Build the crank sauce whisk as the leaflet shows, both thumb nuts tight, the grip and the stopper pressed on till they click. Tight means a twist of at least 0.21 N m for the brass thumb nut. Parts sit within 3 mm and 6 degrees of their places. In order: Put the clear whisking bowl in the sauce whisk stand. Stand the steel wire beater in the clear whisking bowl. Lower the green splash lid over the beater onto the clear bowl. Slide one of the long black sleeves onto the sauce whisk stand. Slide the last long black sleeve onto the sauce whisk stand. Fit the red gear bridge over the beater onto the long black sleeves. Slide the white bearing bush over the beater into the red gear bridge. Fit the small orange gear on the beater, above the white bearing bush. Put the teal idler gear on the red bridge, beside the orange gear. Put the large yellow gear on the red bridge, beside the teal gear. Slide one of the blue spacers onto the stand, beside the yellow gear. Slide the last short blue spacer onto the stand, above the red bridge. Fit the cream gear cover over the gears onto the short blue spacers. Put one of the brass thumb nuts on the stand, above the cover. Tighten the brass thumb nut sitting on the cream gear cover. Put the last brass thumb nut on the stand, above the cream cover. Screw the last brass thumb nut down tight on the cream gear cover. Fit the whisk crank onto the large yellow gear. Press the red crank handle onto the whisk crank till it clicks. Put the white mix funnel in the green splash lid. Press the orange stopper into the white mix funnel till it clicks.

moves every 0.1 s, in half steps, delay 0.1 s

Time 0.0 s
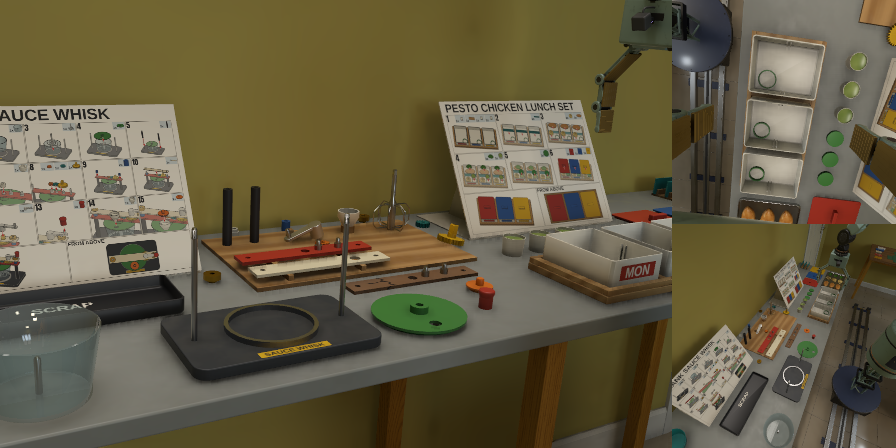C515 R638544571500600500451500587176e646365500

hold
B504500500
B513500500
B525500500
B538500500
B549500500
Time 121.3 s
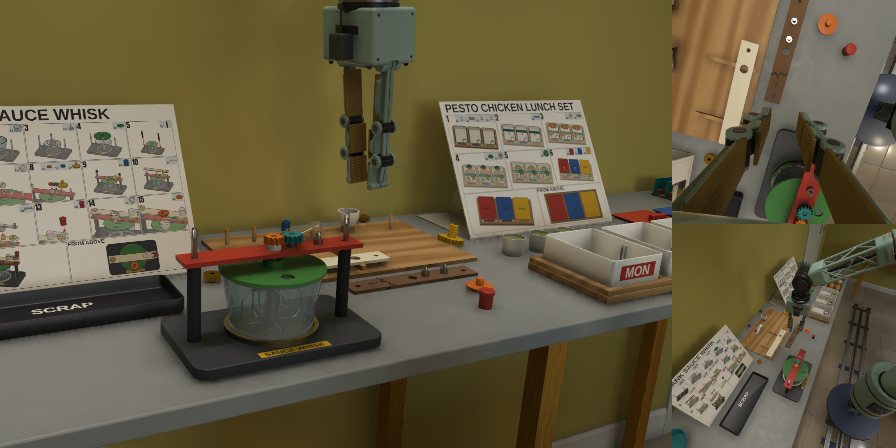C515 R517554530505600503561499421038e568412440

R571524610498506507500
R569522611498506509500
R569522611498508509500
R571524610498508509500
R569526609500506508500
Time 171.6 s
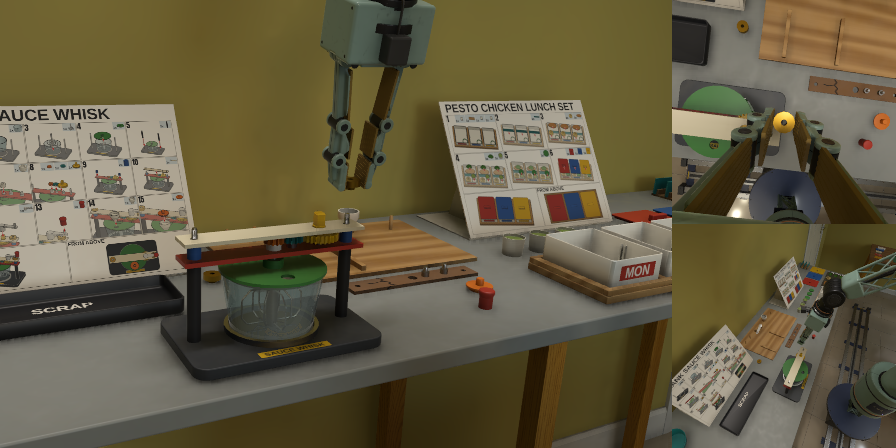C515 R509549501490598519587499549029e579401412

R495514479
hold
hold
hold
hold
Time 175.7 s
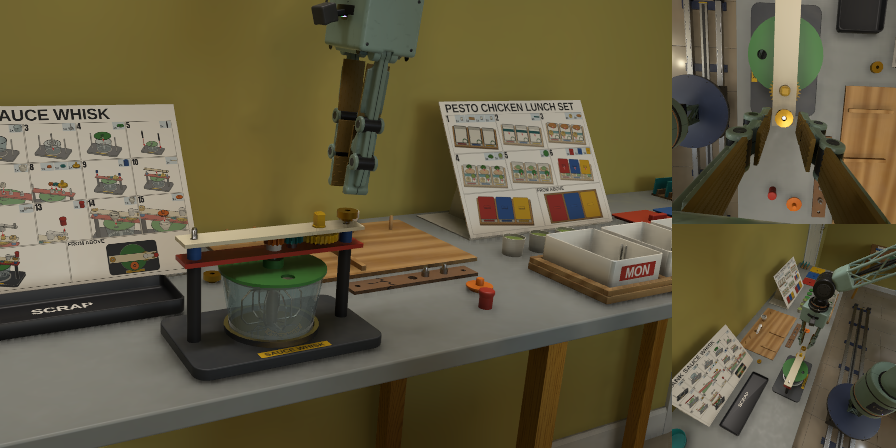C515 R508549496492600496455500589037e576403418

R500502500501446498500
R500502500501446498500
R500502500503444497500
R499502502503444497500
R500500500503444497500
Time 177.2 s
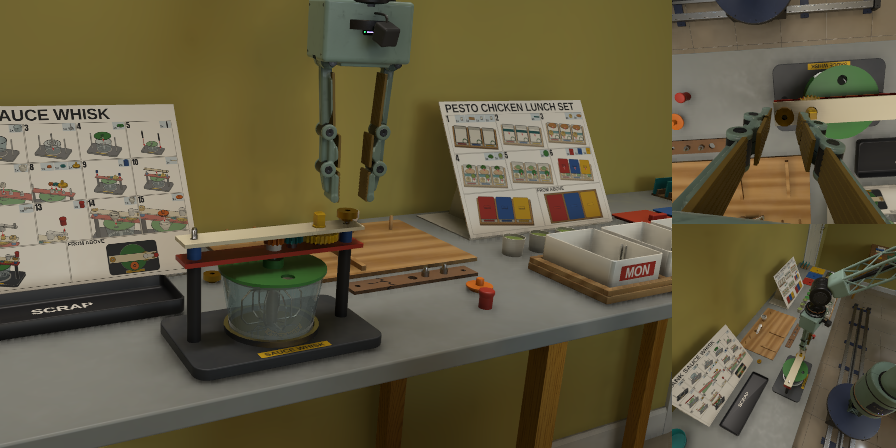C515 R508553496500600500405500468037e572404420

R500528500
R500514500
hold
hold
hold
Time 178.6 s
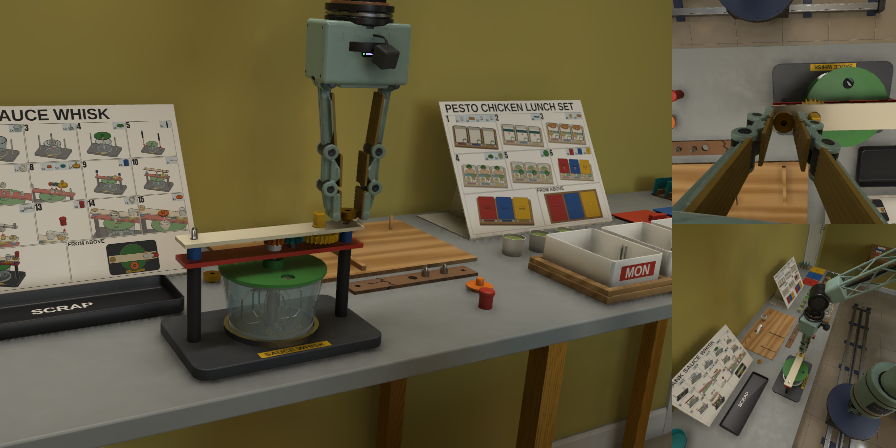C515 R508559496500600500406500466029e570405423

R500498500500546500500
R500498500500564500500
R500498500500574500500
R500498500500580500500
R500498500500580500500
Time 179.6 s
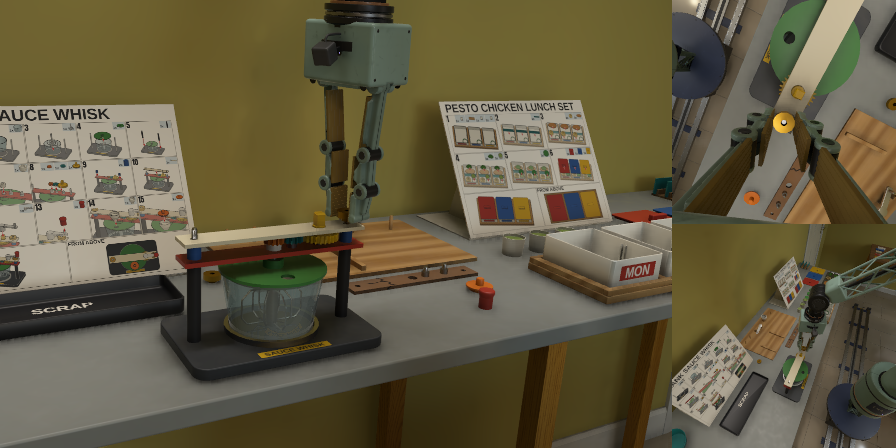C515 R508559496500600501431500572029e570405423

R500500502500580500500
R500500502502580500500
R500500502500578500500
R500500502500580500500
R500500502500580500500
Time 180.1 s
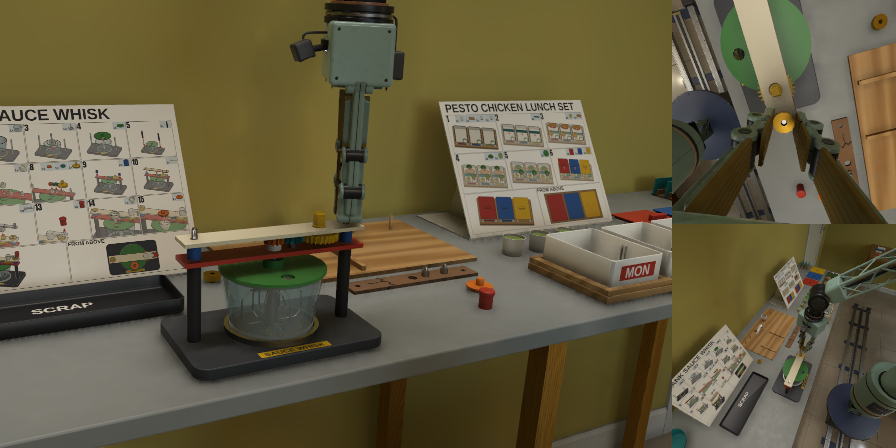C515 R508559496500600500496500600029e570405423

R500500502502580500500
R500500502502580500500
R500500502502580500500
R500500502502578501500
R500500502502578500500
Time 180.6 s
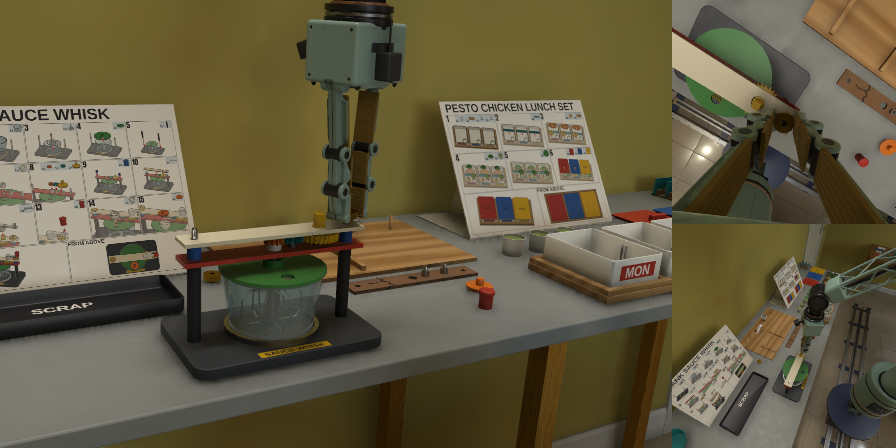C515 R508559496500600500564500577029e570405423

R500500502500580500500
R500500502500580500500
R500500500502580500500
R500500500502580500500
R500500502500580500500
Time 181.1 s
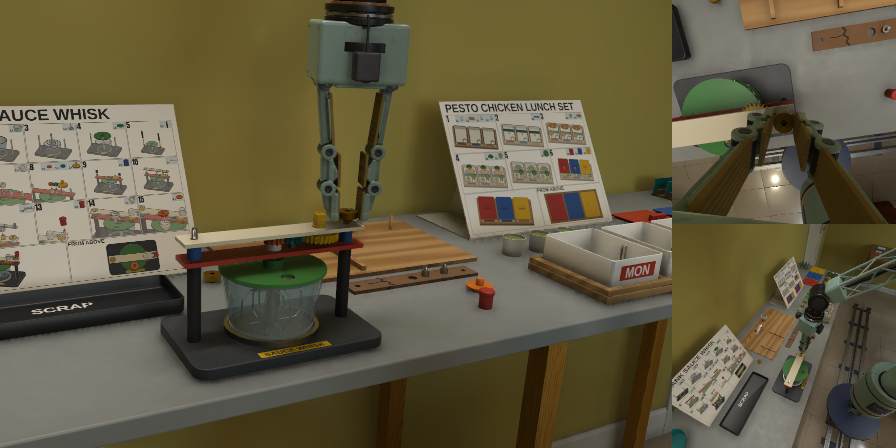C515 R508559496500600500599500515029e570405423

R502500501498580500500
R500500500500580500500
R500500500502580500500
R500500500502580500500
R500500500500580502500
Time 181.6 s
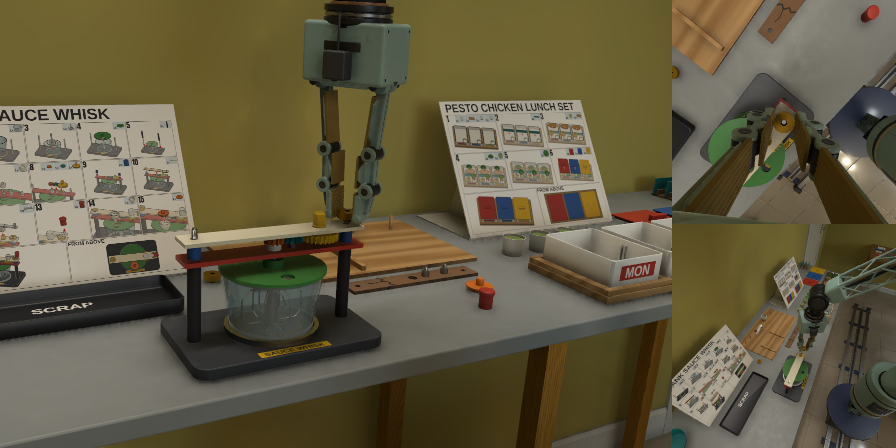C515 R508559496501600501584500445029e569405423

R500500500499580502500
R500500500500580502500
R500500500500578500500
R500500500500580500500
R500500500500580500500
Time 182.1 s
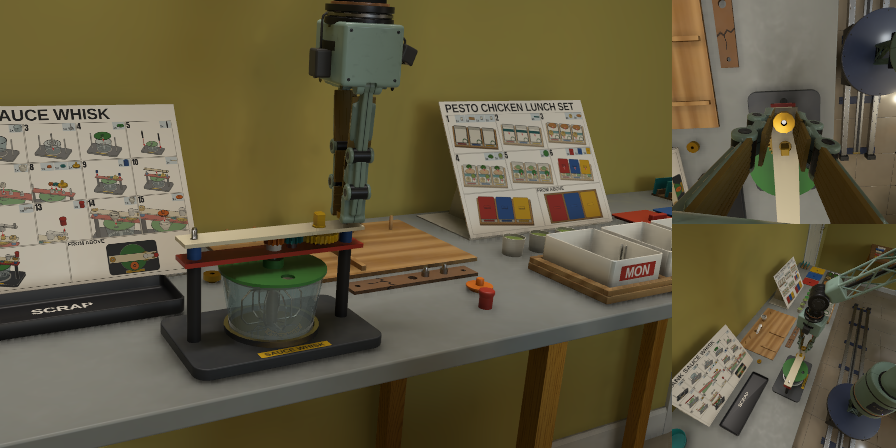C515 R508559496500600500526500403029e570405423

R500500500500580500500
R500500500500578500500
R500500500502570500500
R500500500500556500500
R500500500500532500500
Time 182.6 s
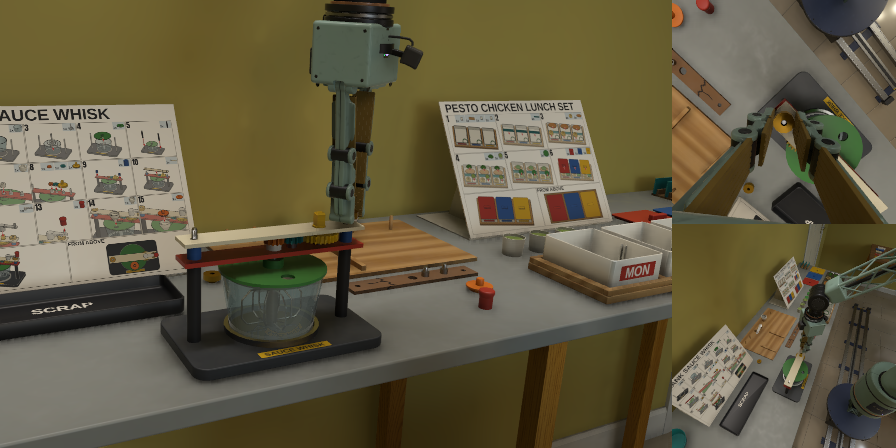C515 R508559496500600500457500410029e570405423

hold
hold
hold
R500500500500500500510
R500500500500500500506
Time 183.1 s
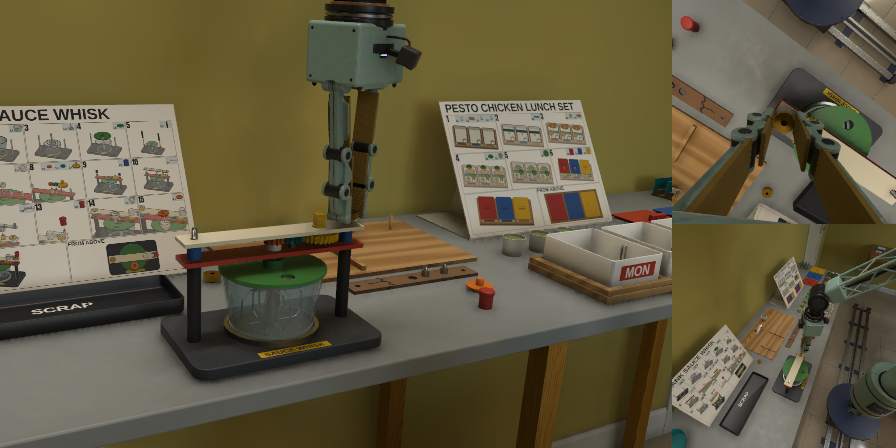C515 R508559496500600500445500417029e570405423

hold
hold
hold
hold
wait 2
R500500500500478500500
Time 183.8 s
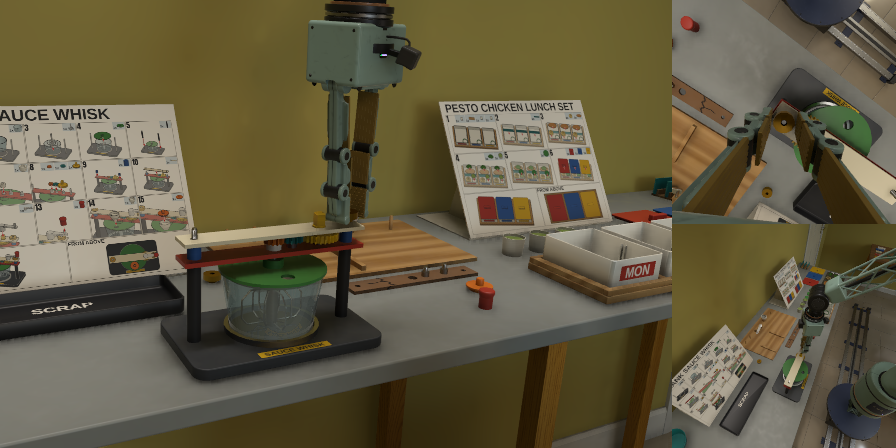C515 R508559496500600500445500417035e570405423

R500500500500454500500
R500500500500436500500
R500500500500426500500
R500500500500422500500
R500500500500422500500
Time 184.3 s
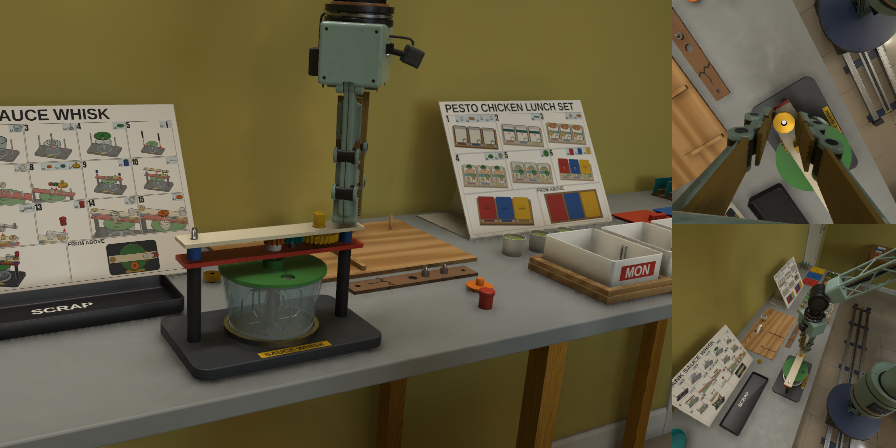C515 R508559496500600500491500400035e570405423

R500500500500422500500
R500500500500420500500
R500500500500420500500
R500500500500422500500
R500500500500422500500
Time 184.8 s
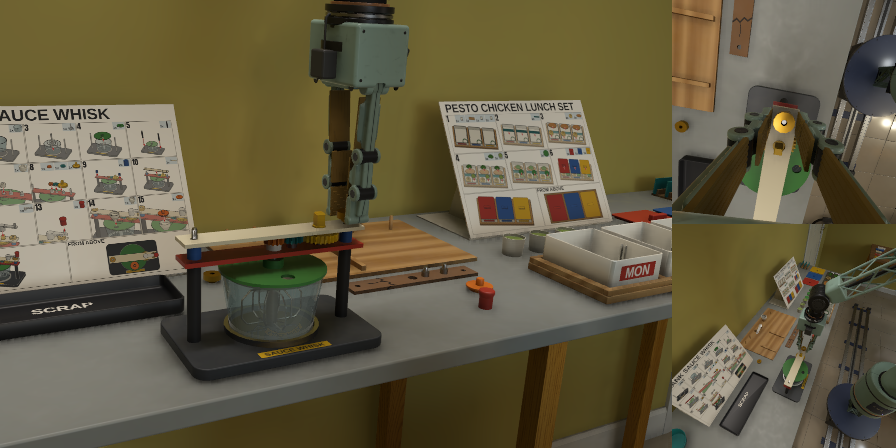C515 R508559496500600500559500419035e570405423

R500500500500420500500
R500500500500420500500
R500500500500422500500
R500500500500422498500
R500500500500422498500
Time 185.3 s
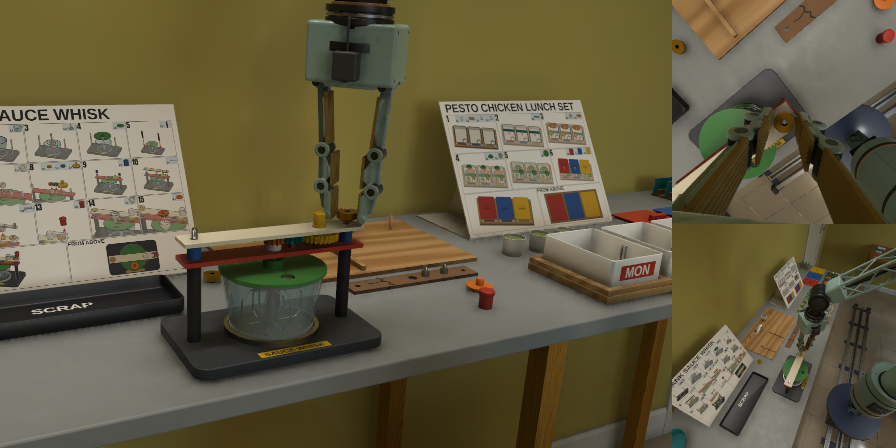C515 R508559496500600500598500478035e570405423

R500502500500420500500
R502500501500420500500
R500500500500422500500
R500500500500422500500
R500500500500420500500
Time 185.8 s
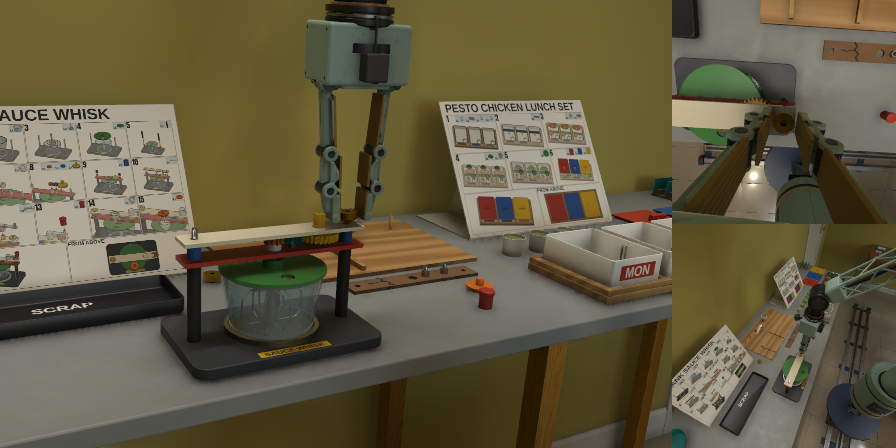C515 R508559496500600500588500548035e570405423

R500500500500420500500
R500500500500422500500
R500500500500422500500
R500500500500422500500
R500500500500420500500
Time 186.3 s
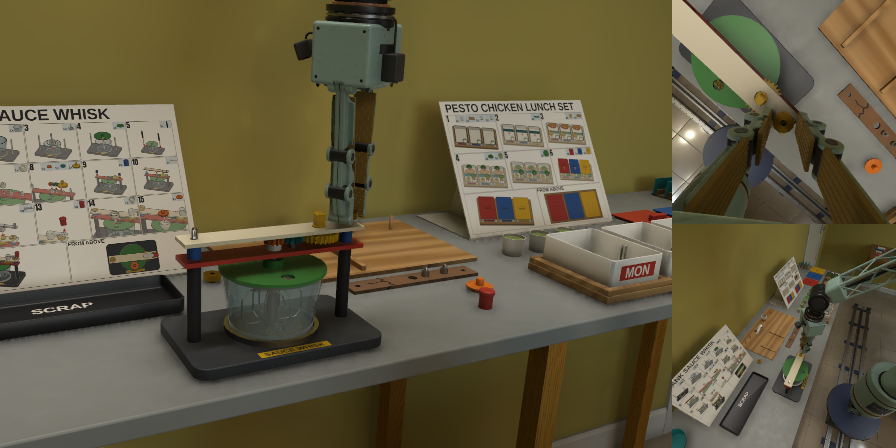C515 R508559496500600500533500594035e570405423

R500500500500420500500
R500500500500422500500
R500500500500422500500
R500500500500420500500
R500500500500420500500
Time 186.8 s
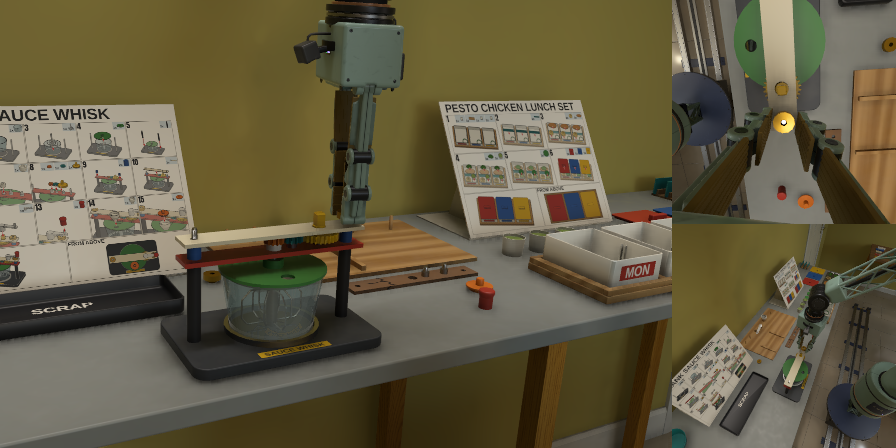C515 R508559496500600500462500593035e570405423

R500500500502422500500
R500500500502422500500
R500500500500424500500
R500500500500432500500
R500500500500444500500
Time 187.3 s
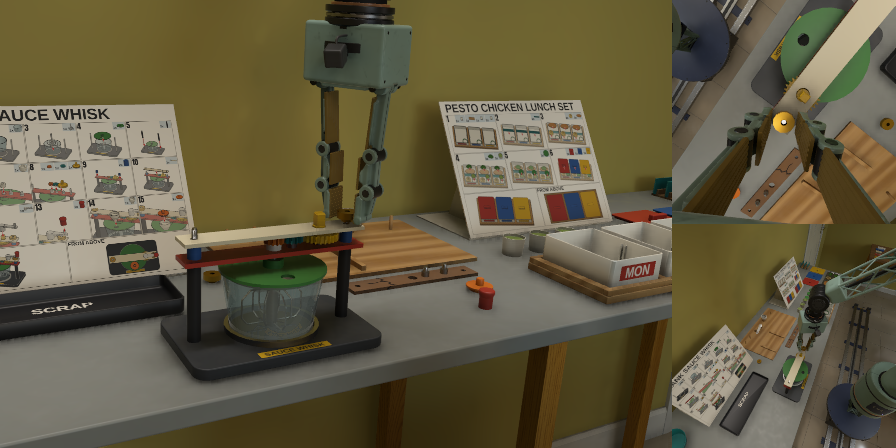C515 R508559496500600500411500546035e570405423

R500500500500466500500
R500500500
hold
hold
R500500500500502500465
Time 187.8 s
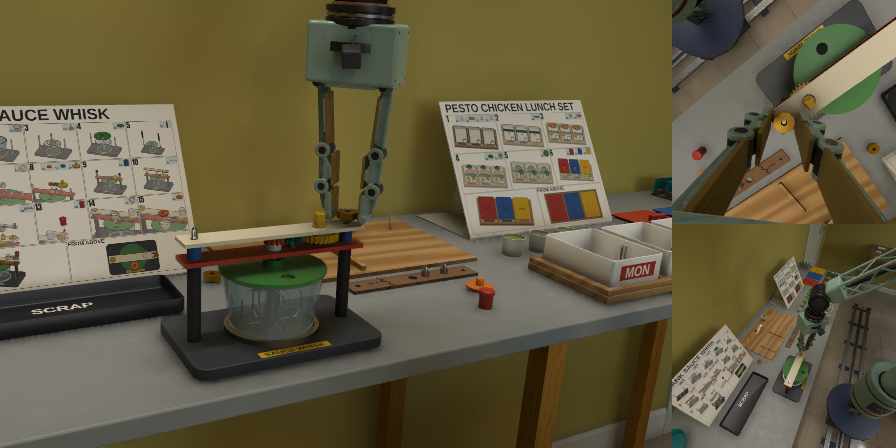C515 R508559496500600500404500527035e570405423

hold
hold
hold
hold
hold
R500500500500522500500
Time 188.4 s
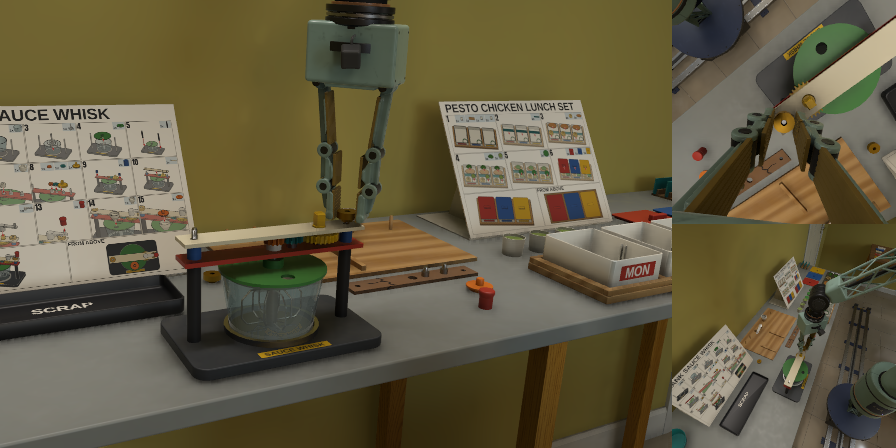C515 R508559496500600500404500527029e570405423

R500500500500546500500
R500500500500564500500
R500500500500574500500
R500500500500578500500
R500500500500578500500
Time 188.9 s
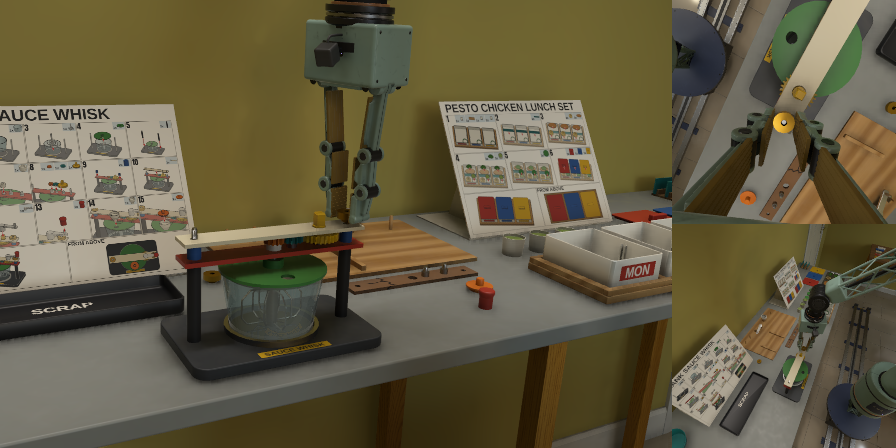C515 R508559496500600500428500570029e570405423

R500500500500578500500
R500500500500580500500
R500500502500580500500
R500500502500580500500
R500500500500578500500
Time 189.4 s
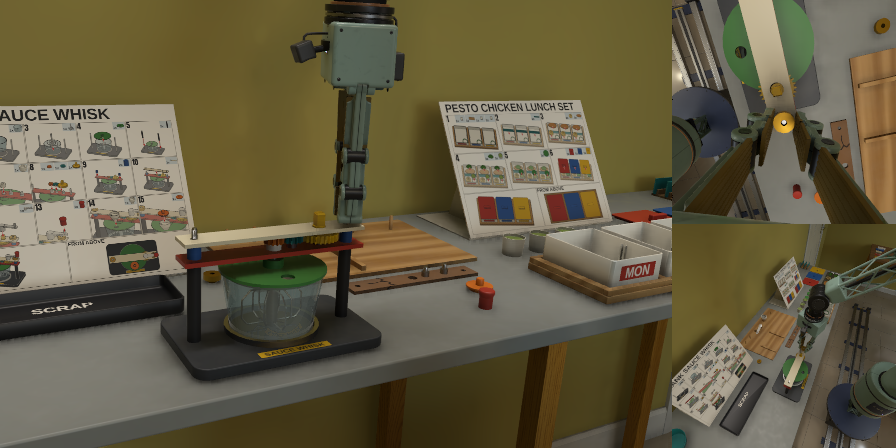C515 R508559496500600500500500600029e570405423

R500500500500578500500
R500500500500580500500
R500500502500580500500
R500500502500580500500
R500500502500578500500
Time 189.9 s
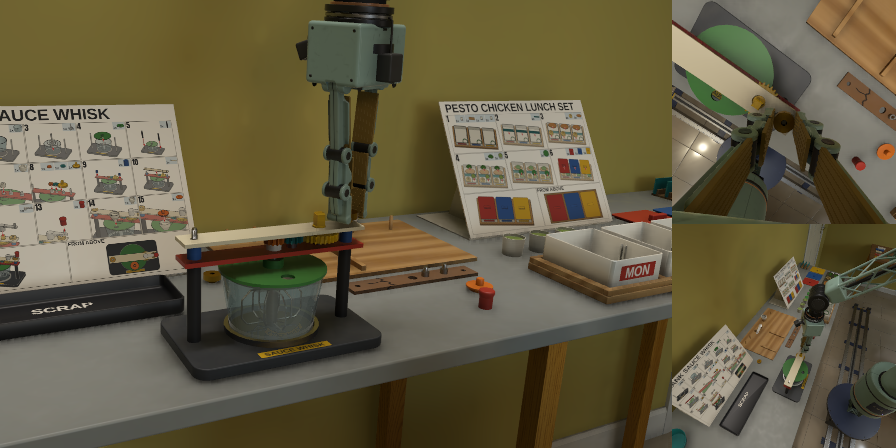C515 R508559496500600500560500580029e569405423

R500500500502578500500
R500500500502578500500
R500500502500580500500
R500500502500580500500
R500500502500580500500
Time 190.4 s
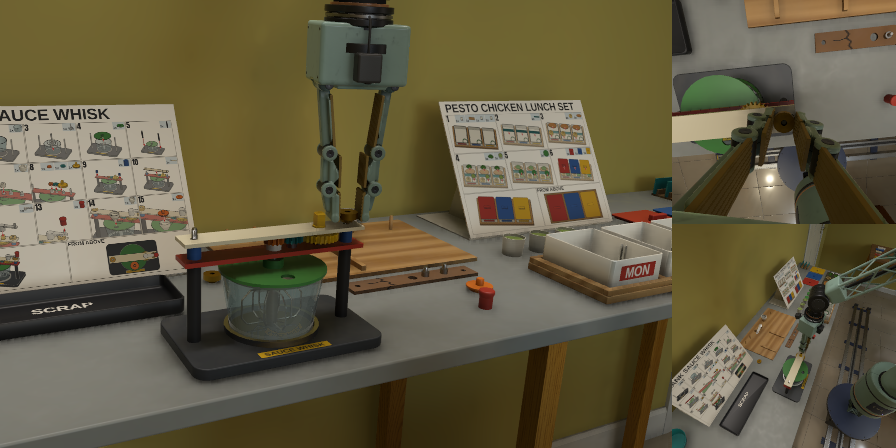C515 R508559496500600500598500520029e570405423

R500500500502580500500
R500502502500578500500
R500502502500578500500
R500502502500580500500
R500502500502580500500
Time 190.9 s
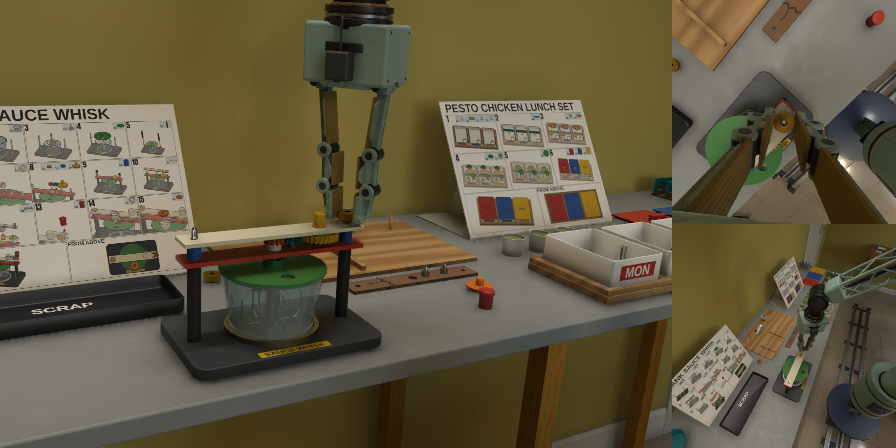C515 R508559496500600500587500450029e569406423

R500502500502578500500
R500502502500578500500
R500502502500580502500
R500502502500580502500
R500502500502580500500
